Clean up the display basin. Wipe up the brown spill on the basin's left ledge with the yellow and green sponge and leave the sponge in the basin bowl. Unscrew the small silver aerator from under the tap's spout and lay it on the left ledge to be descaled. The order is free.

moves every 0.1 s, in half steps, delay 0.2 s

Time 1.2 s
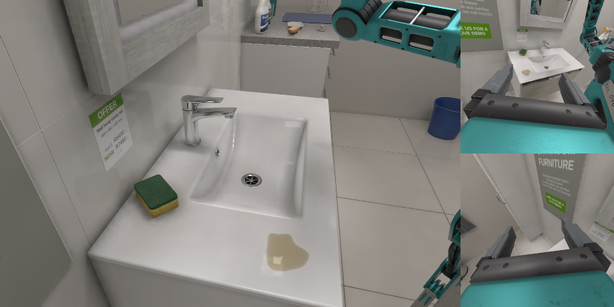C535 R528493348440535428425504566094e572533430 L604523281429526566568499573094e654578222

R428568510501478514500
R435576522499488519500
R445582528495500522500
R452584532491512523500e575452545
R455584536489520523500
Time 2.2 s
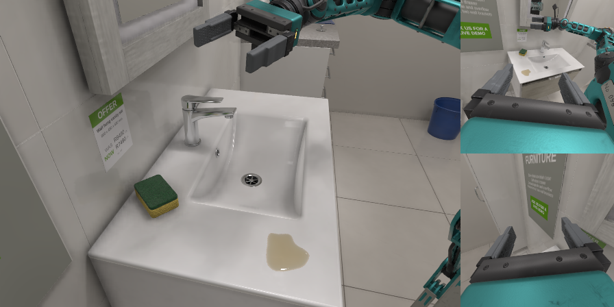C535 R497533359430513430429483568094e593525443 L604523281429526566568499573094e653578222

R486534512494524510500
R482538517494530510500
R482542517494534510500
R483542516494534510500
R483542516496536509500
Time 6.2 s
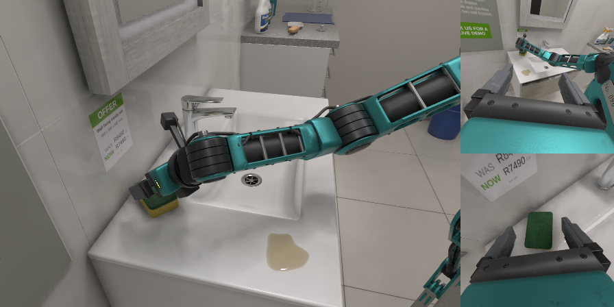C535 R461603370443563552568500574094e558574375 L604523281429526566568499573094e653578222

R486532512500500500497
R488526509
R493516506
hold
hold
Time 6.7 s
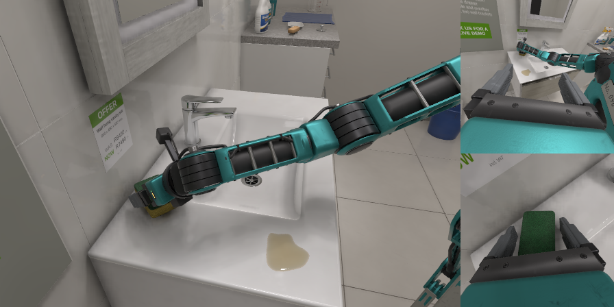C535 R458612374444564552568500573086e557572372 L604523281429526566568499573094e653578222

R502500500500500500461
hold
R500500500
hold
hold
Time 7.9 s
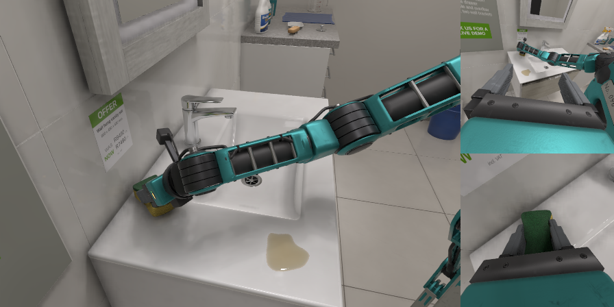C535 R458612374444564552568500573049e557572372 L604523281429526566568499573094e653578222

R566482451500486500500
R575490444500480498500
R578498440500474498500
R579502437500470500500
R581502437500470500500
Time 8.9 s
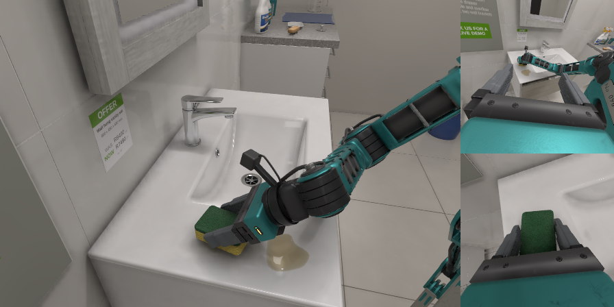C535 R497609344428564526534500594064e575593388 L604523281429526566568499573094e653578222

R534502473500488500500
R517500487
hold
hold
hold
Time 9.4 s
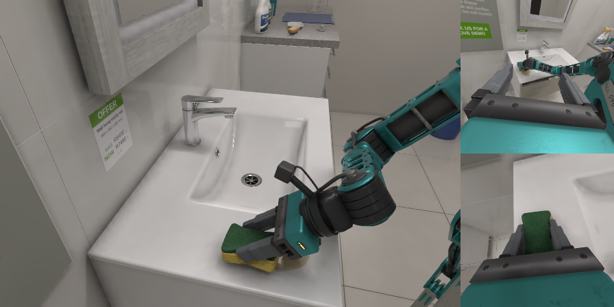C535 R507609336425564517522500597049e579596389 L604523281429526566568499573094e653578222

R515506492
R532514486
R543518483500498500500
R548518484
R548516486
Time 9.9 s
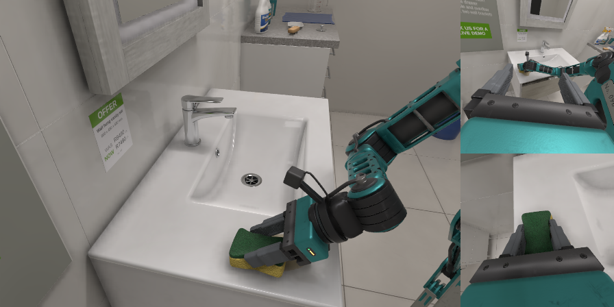C535 R512611334425564517522500597049e581597389 L604523281429526566568499573094e653578222

R549514488
R550512496
R553508505
R547508521
R534508537e528504536
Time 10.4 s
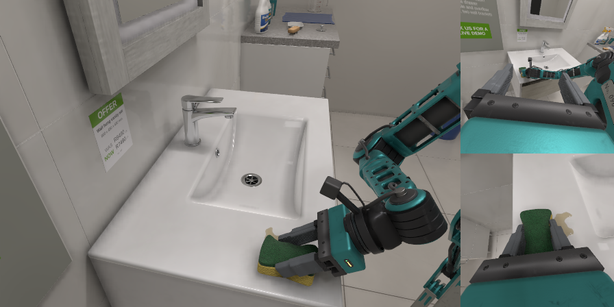C535 R525613331424563517522501598049e586600389 L604523281429526566568499573094e653578222

R516506548
R498506552
R477506547
R462506538
R451506520
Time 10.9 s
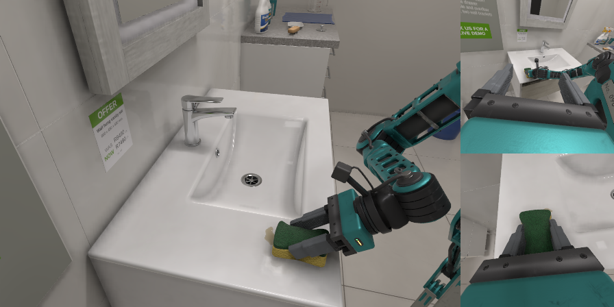C535 R530613341425564516521501598049e591600399 L604523281429526566568499573094e654578222

R449506500
R452506481
R465506465
R483506455
R500506451
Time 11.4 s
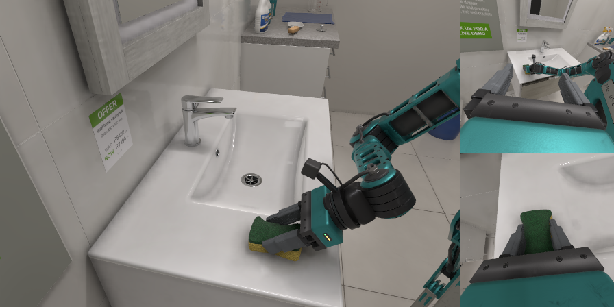C535 R518613342425564517522500598049e587597399 L604523281429526566568499573094e654578222

R519506454500500498500
R536506464
R545506483
R549506500
R545506522
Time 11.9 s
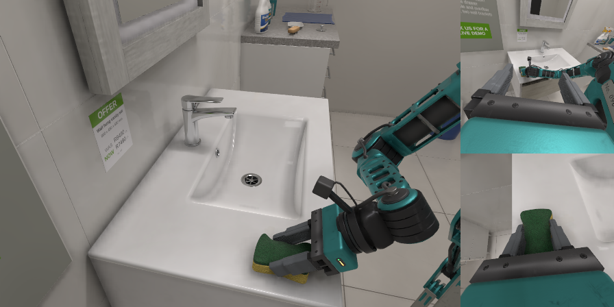C535 R522613331425564517522500597049e585600389 L604523281429526566568499573094e654578222

R534506537
R516506548
R498506552
R479506547e508488539
R462506536
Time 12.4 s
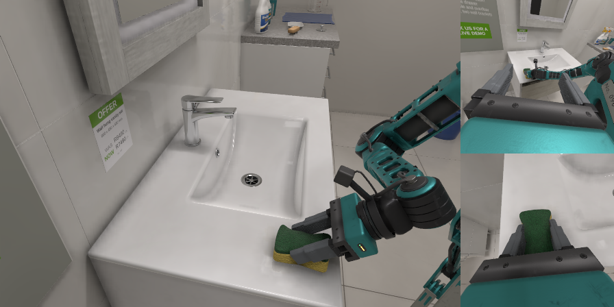C535 R531613339425564516522501598049e590600397 L604523281429526566568499573094e654578222

R451506520
R449506500
R452506481
R462506464
R483504455
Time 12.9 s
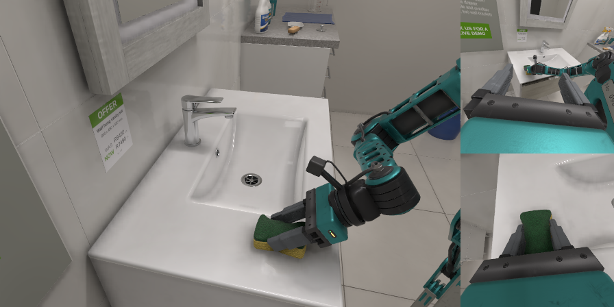C535 R520613344425564517522500597049e588597401 L604523281429526566568499573094e654578222

R500506451
R520506456
R536506464
R547506482
R550506502
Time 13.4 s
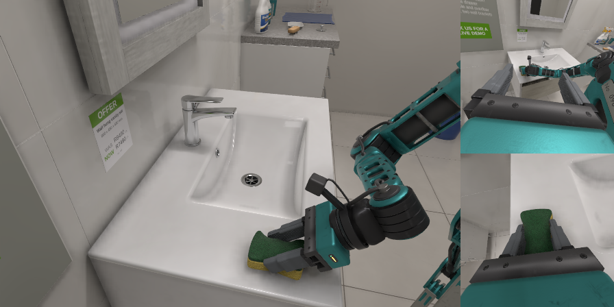C535 R520613333425564517522500597049e585599390 L604523281429526566568499573094e654578222

R545506522
R534504537
R519496551
R507488560e513490554
R498484566
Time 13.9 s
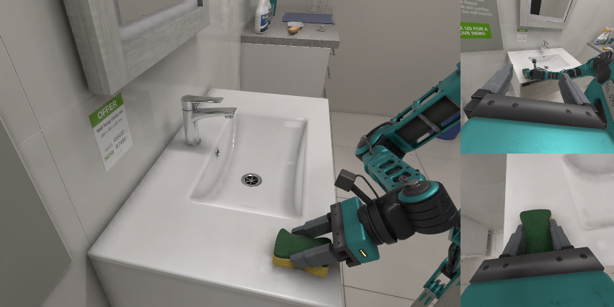C535 R531613336425564516522501598049e589600394 L604523281429526566568499573094e654578222

R492482568
R485484574
R481488581
R479490575
R481492566
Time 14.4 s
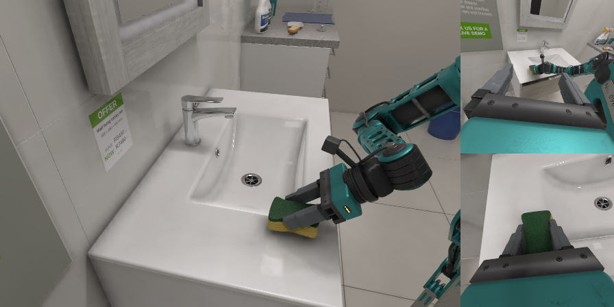C535 R529608356425564517522500598049e592594411 L604523281429526566568499573094e654578222

R485492549e515468544
R492494533e513480526
R496498517
hold
hold
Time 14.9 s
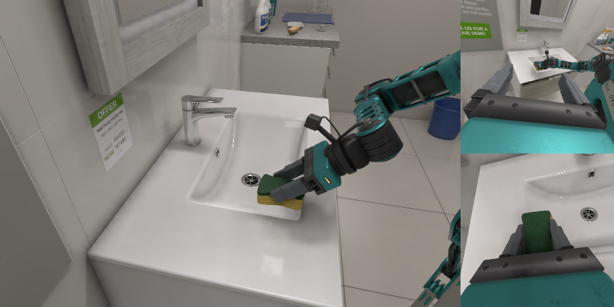C535 R525606370425564517522500598049e596584426 L604523281429526566568499573094e654578222

hold
R495504514500508500500
R487508530500516498500
R480510544499524496500
R477514555497530495500
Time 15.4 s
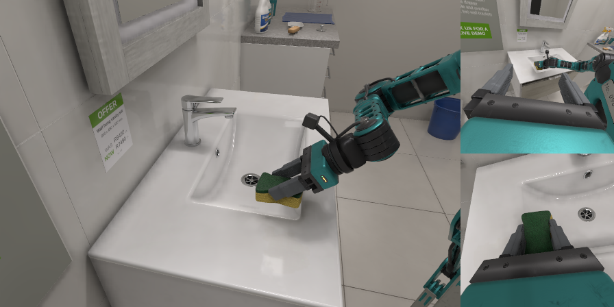C535 R524607372426565520526500597049e596584427 L604523281429526566568499573094e654578222

R474516562497534495500
R473518566497534495500
R471526575497532495500e503508495
R469538584499528494500
R472548585499520496500
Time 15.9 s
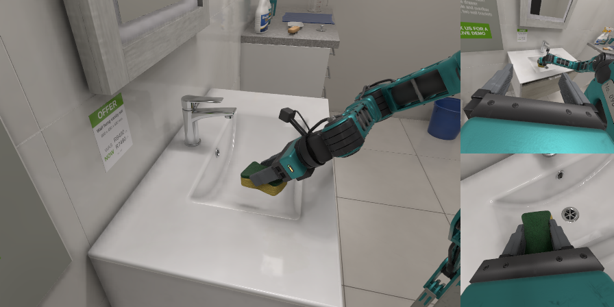C535 R517611388438569538553501585049e595585425 L604523281429526566568499573094e654578222

R473554583500510500500
R476556576
R479552567
R486548545
R493544522e509512494
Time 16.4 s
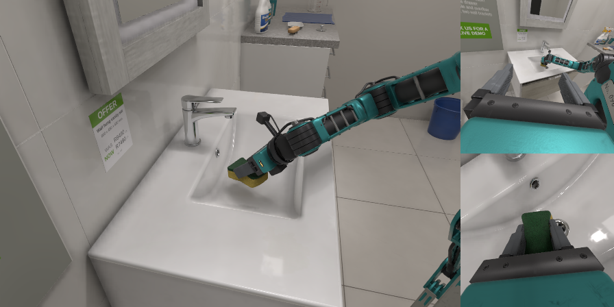C535 R510626411445571545563500577049e599584428 L604523281429526566568499573094e654578222

R498540509e507516488
R500534502500500500527
R500518498
R500506498
R500500500
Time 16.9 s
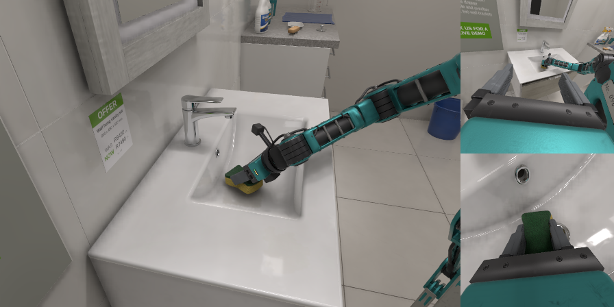C535 R508637416445571545563500577049e601586427 L604523281429526566568499573094e654578222

hold
hold
hold
hold
R505480497
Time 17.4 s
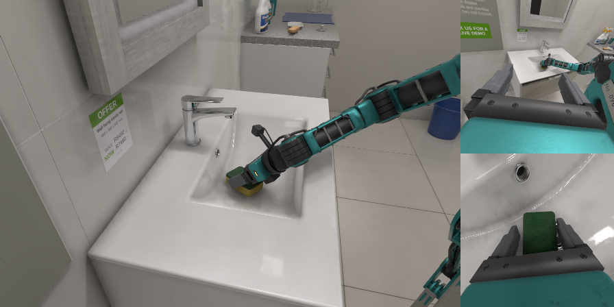C535 R508637416445570545563500578076e601586427 L604523281429526566568499573094e654578222

R509458494
R512440491
R512434491500496502496
R510440498502488508500
R506454507501480514494
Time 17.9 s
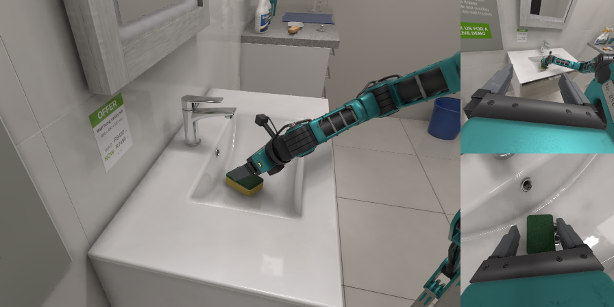C535 R510626414444570544563500578076e602583430 L604523281429526566568499573094e654578222

R499468513500476518500
R496476516503474522496
R498480515503472522500e558490519
R499482515503472522496
R498480515501472522500
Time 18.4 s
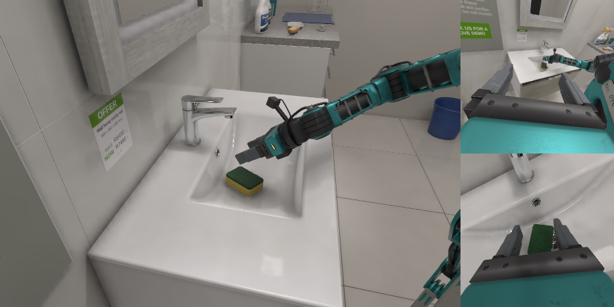C535 R511616416426559532544507589064e611576438 L604523281429526566568499573094e654578222

R498480515501472520496
R500482516503474520500
R499482515503472522496
R499480515503472522500
R501480514501472522495
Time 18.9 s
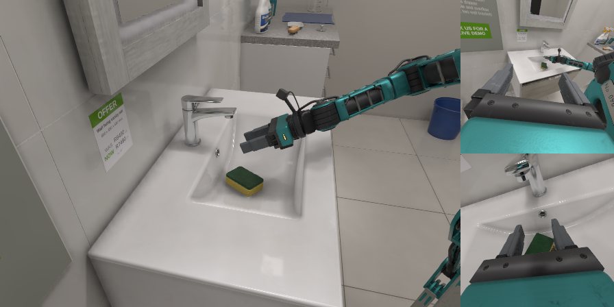C535 R510611421410542511518511598053e626573441 L604523281429526566568499573094e653578222

R501480514501472522500
R501480514503472522496
R503480512503472522500
R503480512501472520496
R503480512501472520500
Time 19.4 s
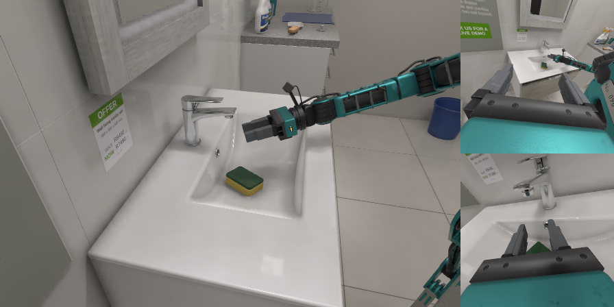C535 R511605425404523487489509599043e634574440 L604523281429526566568499573094e653578222

R505480513501472522497
R505482513503474520500
R504484509502478518500
R504486507501482514500
R503490505500488508500
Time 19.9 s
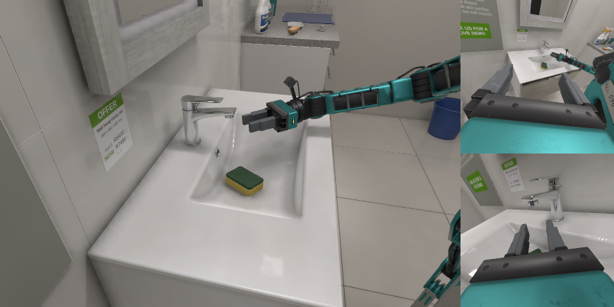C535 R512600428407505463463503593036e634577438 L604523281429526566568499573094e653578222

R500496502499494504500
hold
hold
hold
R486494493504500493497
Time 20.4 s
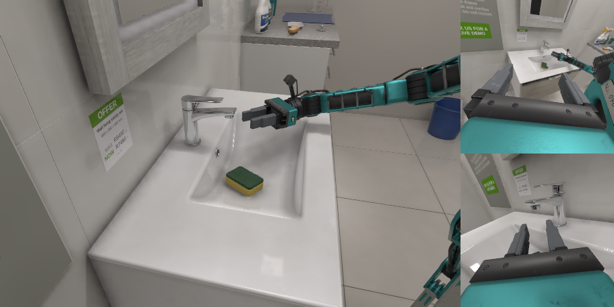C535 R513599429410500456456500590036e631579437 L604523281429526566568499573094e653578222

R472490486507500486495
R463486482510500481500
R461486483510500481500
R463490482507500486500
R467498483
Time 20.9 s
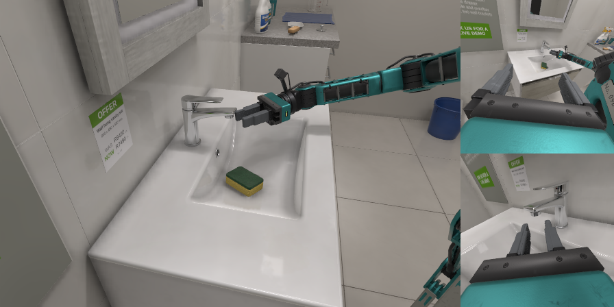C535 R506596426411512456455500590031e627572442 L604523281429526566568499573094e653578222

R469502485501500498500
R474502488
R486500493
hold
hold
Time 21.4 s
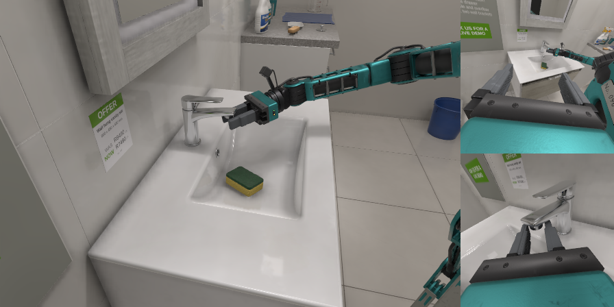C535 R498596422412518456455500590031e618566444 L604523281429526566568499573094e653578222

R498498499500500500469
hold
hold
R500500500
hold
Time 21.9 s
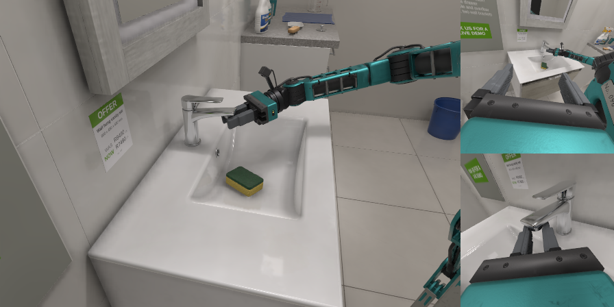C535 R498596422412518456456500590023e617566444 L604523281429526566568499573094e653578222

hold
R500500500500502500500
R500500500500504500500
R500500500500506502500
R500500500500508502500
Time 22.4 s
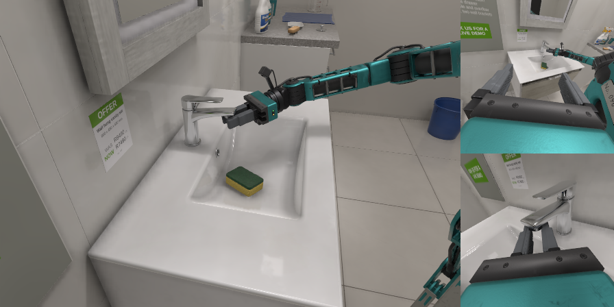C535 R498596422412518457456500590021e617566444 L604523281429526566568499573094e653578222

R500500500500508500500
R500500500500508500500
R500500500500508500500
R500500500500508500500
R500500500500508500500
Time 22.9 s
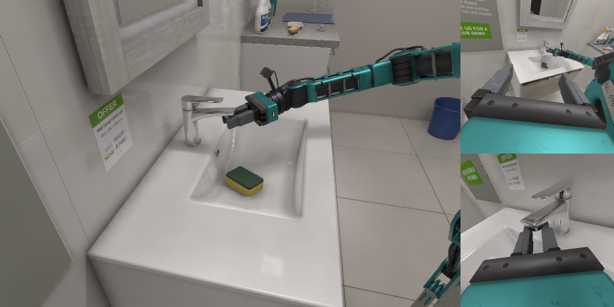C535 R498596423409517462461500592022e619567444 L604523281429526566568499573094e653578222

R500500500500508500500
R500500500500508500500
R500500500500508500500
R500500502500508500500
R500500502500510500500
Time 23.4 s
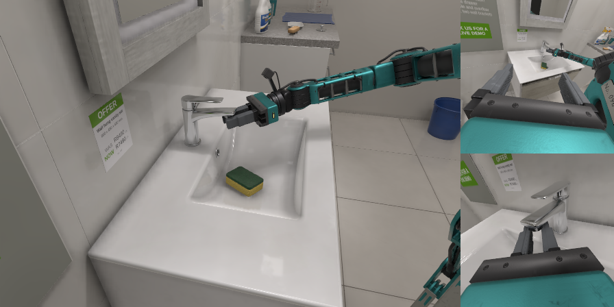C535 R498596423407517467467500594022e620568444 L604523281429526566568499573094e653578222

R500500502500510500500
R500500502500510500500
R500500502500510500500
R500500502500510500500
R500500500500508502500
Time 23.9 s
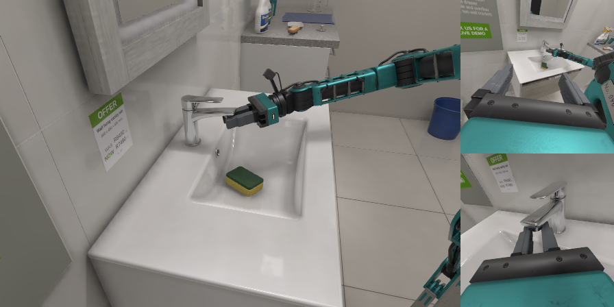C535 R497596423405518473473500596022e621569443 L604523281429526566568499573094e653578222

R500500500500508502500
R500500502500510500500
R500500502500510500500
R500500502500510500500
R500500502500510500500
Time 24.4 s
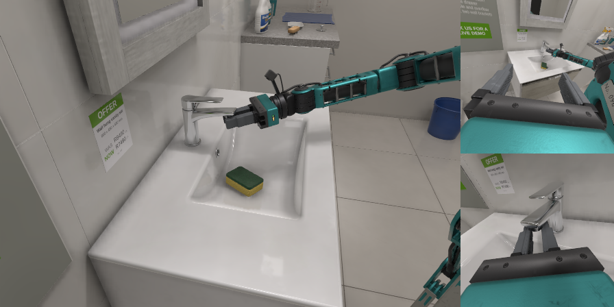C535 R497596423404517479478500598022e622570443 L604523281429526566568499573094e653578222

R500500500500510500500
R500500500500510500500
R502500500500510500500
R502500501502510500500
R500500500502508500500
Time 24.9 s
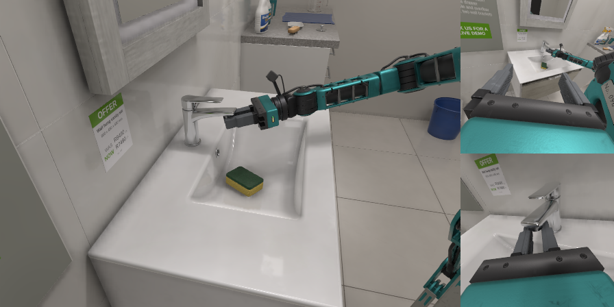C535 R497596423403517485485500599022e622572442 L604523281429526566568499573094e653578222

R500500500500508500500
R500500500500508500500
R500500500500508500500
R500500500502508501500
R500500500502510501500
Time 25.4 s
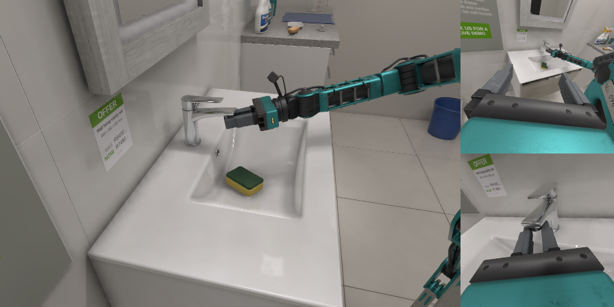C535 R497596423402518491491501600021e623573441 L604523281429526566568499573094e653578222

R500500500500510500500e501516489
R500500500500508500500
R500500500500508500500
R500500500500508500500
R500500500502508500500
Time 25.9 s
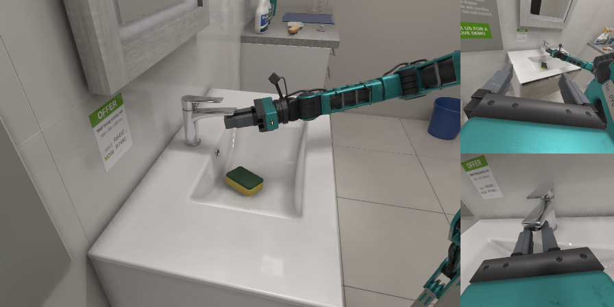C535 R498596424402517498498500600021e623576440 L604523281429526566568499573094e654578222

R500500500502508500500
R500500500500508500500
R500500500500508500500
R500500500500508500500
R500500500502508500500
